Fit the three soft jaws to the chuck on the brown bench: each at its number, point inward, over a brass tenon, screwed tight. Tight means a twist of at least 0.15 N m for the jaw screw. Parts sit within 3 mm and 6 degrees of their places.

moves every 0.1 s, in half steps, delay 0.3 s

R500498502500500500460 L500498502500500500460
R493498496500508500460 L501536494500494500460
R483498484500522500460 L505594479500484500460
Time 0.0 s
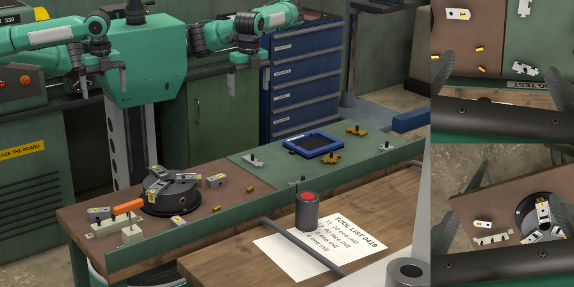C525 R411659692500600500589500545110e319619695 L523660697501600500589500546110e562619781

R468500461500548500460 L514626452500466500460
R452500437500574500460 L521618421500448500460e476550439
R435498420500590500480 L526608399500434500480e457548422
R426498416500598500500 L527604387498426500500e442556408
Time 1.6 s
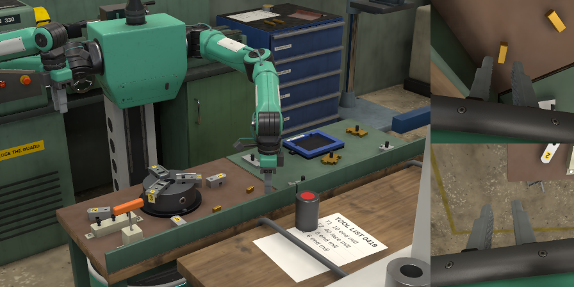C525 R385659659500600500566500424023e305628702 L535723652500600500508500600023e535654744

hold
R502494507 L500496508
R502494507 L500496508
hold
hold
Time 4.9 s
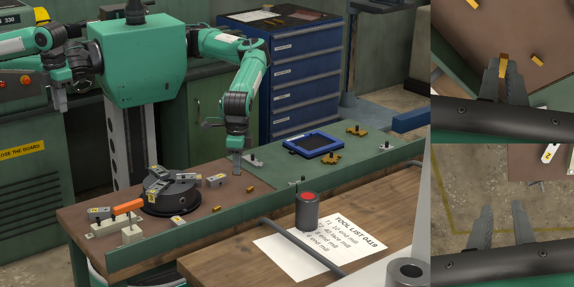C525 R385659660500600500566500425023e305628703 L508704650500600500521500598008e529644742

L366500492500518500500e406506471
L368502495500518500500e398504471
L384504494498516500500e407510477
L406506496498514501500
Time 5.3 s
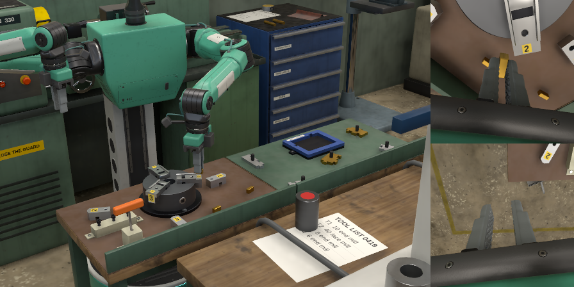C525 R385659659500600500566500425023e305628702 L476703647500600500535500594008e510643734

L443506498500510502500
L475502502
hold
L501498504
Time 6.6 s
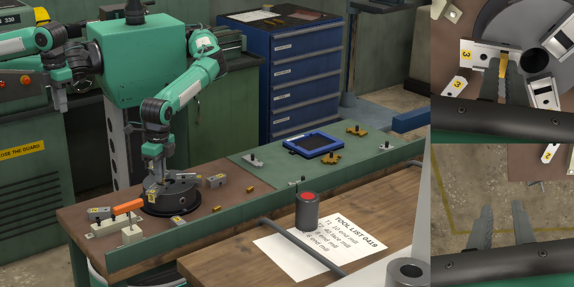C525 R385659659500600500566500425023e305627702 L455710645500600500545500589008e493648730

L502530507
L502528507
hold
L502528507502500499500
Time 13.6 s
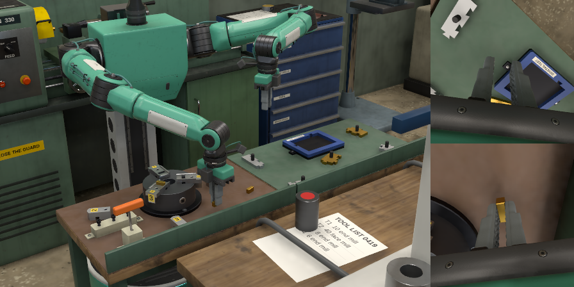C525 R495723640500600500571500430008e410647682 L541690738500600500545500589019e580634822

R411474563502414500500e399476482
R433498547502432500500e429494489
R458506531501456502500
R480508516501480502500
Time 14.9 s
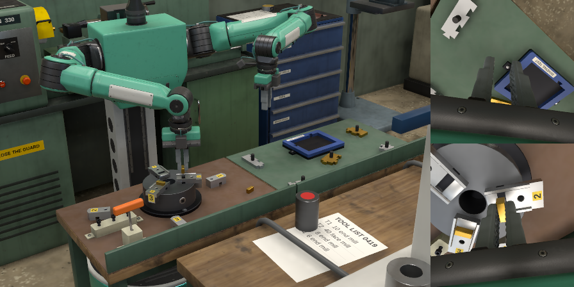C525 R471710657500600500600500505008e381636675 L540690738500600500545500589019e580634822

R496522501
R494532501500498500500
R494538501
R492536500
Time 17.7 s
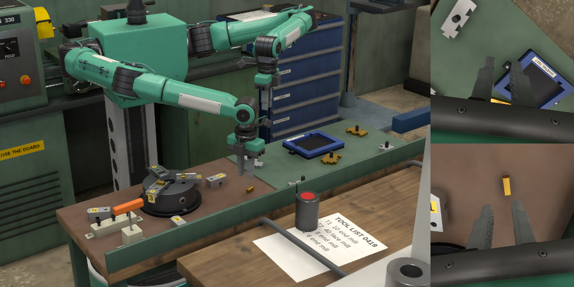C525 R522723668499600500577501436022e433651696 L541690738500600500545500589019e580634822

R496500501500500500500
R498498501
hold
R498500501
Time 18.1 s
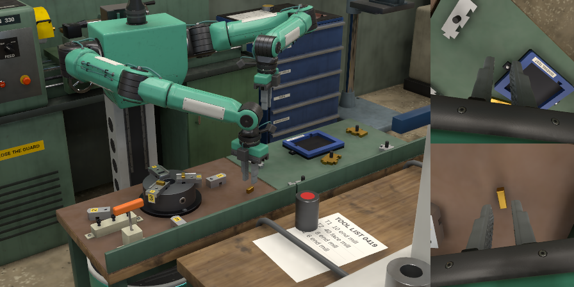C525 R522725668500600500576500435022e434652696 L540690738500600500545500589019e580634822

R496510501
R497520503
R497524503
R497524503
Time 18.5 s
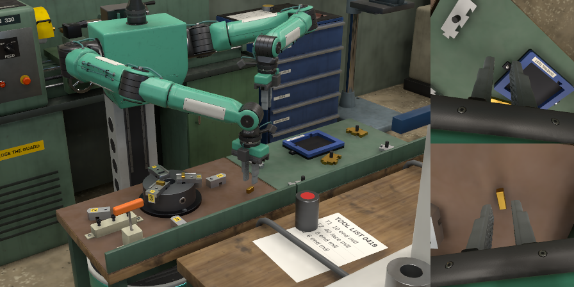C525 R523726668500600500576500435022e435653697 L540690738500600500545500589019e580634822

R497520503
R495516503
R496508501
R496502501
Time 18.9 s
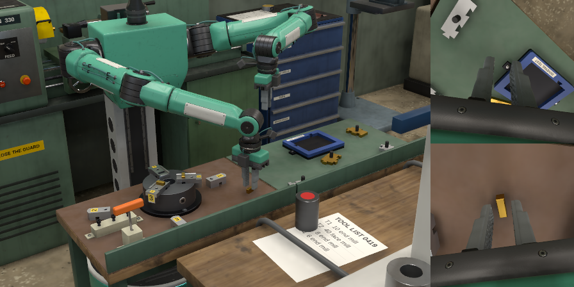C525 R523732668500600500576500435022e435656697 L540690738500600500545500589019e580634822

hold
R498498501500502500477
hold
hold
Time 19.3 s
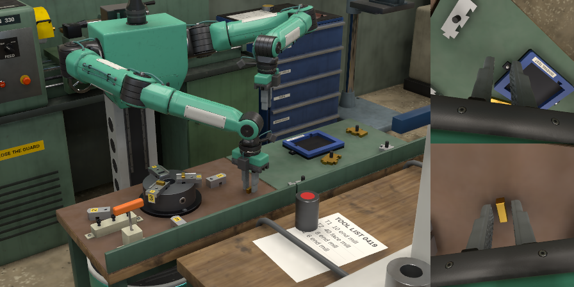C525 R523733668500600500576500435022e436657697 L540690738500600500545500589019e580634822

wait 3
R496486501
R491472502
R479452501
R458438502500504500500
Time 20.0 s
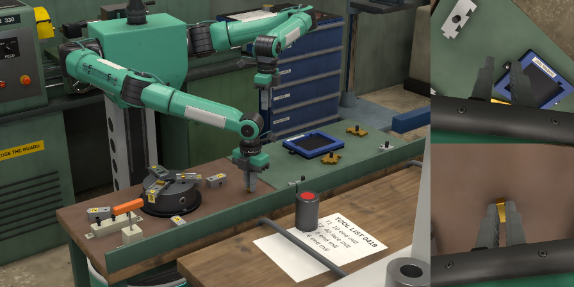C525 R523733668500600500576500434008e436657698 L540690738500600500545500589019e580634822

R424428498500508500500
R394426497500512500500e393424441
R373426496500514498500
R367432498502516500500
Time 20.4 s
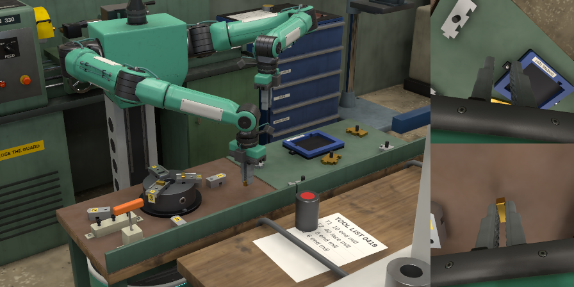C525 R517723668500600500574500433008e425647690 L541690738500600500545500589019e580634822

R367452498502516500500
R367472496501516502500
R365490496501516502500
R367500496502516500500e381482490
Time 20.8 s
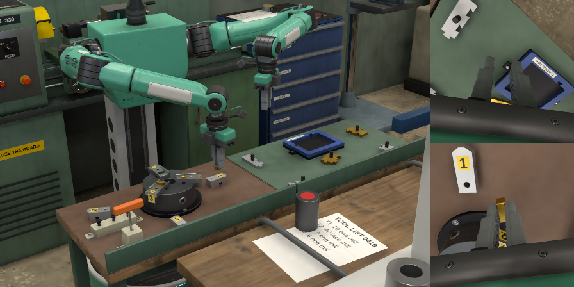C525 R492709667501600499567499426008e397632679 L540690738500600500545500589019e580634822

R386508497500512500500
R406510498500510500500
R442510500
R473506500501504502500
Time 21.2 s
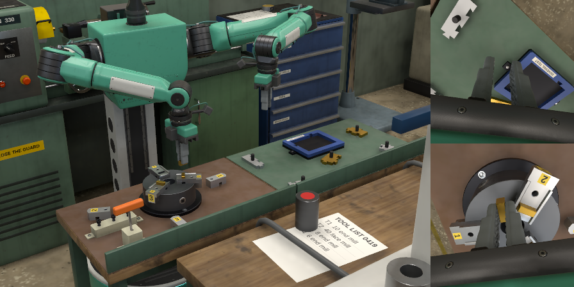C525 R464707666500600500558500419008e371627677 L540690738500600500545500589019e580634822

R492502500
hold
hold
hold
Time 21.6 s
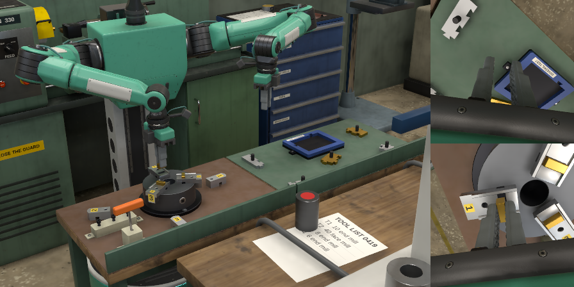C525 R454709666500600500555501416008e365628677 L540690738500600500545500589019e580634822

R496504499
R498512500
R498516500
R498516501
R495518503499500498500
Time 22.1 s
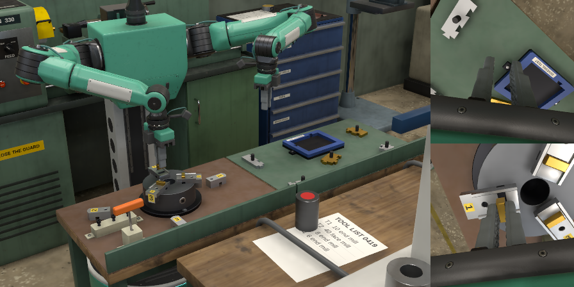C525 R454710665499600500555501416008e365629677 L540690738500600500545500589019e580634822

R495522503
R493532502500500500500
R494534501
R494528501
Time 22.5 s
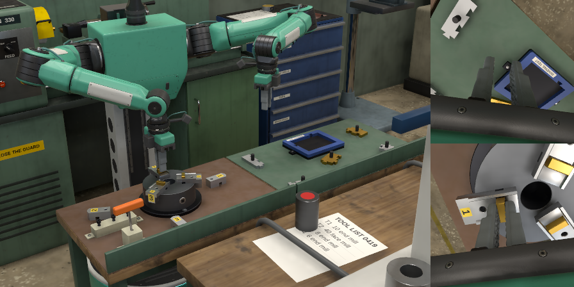C525 R454712665500600500555500416008e364630676 L540690738500600500545500589019e580634822

hold
hold
hold
R496514501
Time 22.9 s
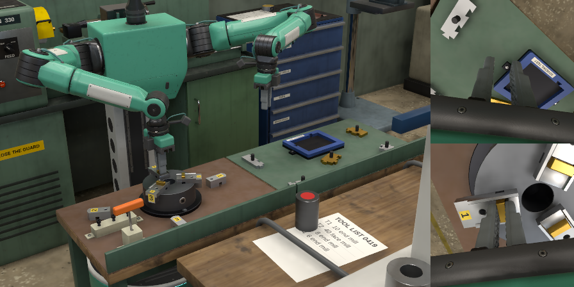C525 R454714666501600499555499416008e365631676 L540690739500600500545500589019e580634822

R498502501501500502511
R498498501
hold
hold
R497494503
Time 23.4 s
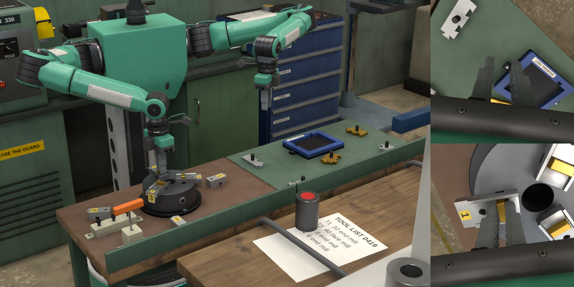C525 R454714665500600500555500416019e365631676 L540691738500600500545500589019e580634822

R498480501
R500468500
R507470504
R522480512500500500521e524488502
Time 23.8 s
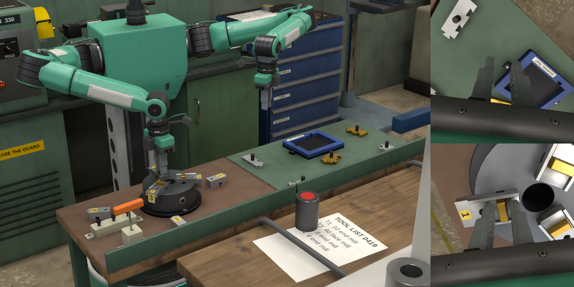C525 R454714666500600500555500416019e365631676 L540690738500600500545500589019e580634822

R554492523e557490502
R584502535500498500500
R607516544
R616526549
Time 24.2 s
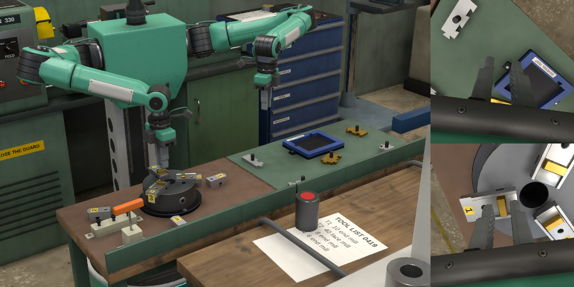C525 R457708667500600500555500416032e370628677 L540690738500600500545500589019e580634822

R618534549
R608538545499498498500
R580540534
R550538522e562528515
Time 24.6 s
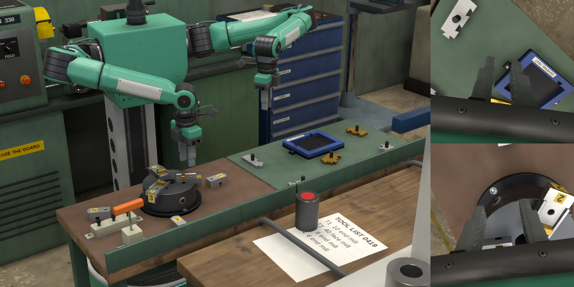C525 R480713676499600500555501417040e394632679 L541690738500600500545500589019e580634822

R520528509e533518508
R503516503
R496508501
hold
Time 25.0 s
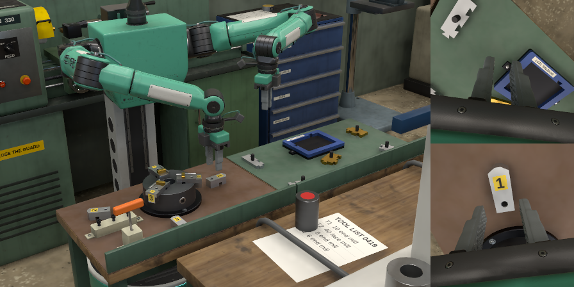C525 R496721682500600500556500417040e407637682 L541690738500600500545500589019e580634822

hold
hold
R498512501
R498524501
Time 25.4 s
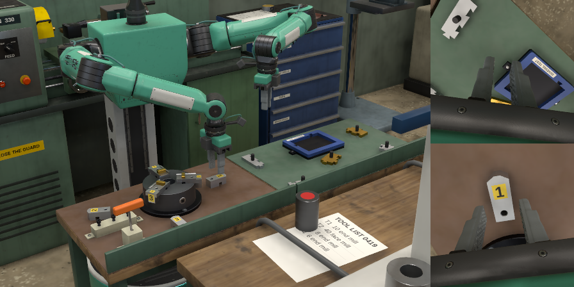C525 R496723682500600500556500417040e407638682 L540690738500600500545500589019e580634822

R497532503
R496528501
R496526501
R498518501500500500500
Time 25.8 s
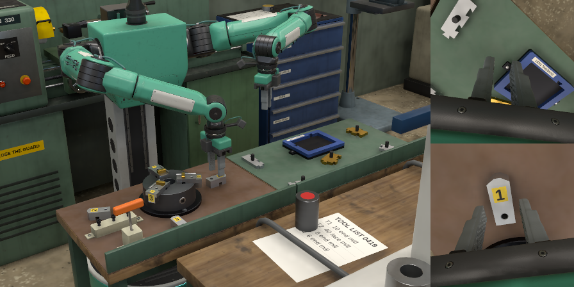C525 R496726683500600500556500417040e408640681 L540690738500600500545500589019e580634822

R498510501
R498504501
hold
hold
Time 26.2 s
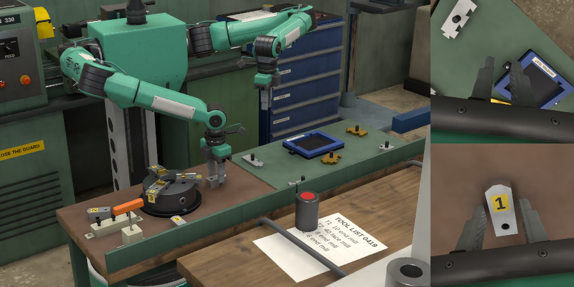C525 R496731683500600500556500417040e408643681 L540690738500600500545500589019e580634822

R498498501500500500460
hold
hold
hold
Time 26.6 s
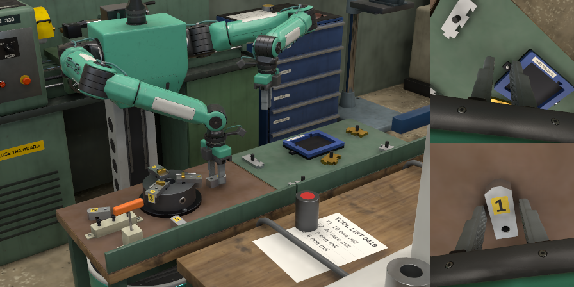C525 R496732683500600500556500417037e408643681 L540690738500600500545500589019e580634822

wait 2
R494480499500502500500
R488458497500510500500
R471426491500530500500
R448406483500552500500
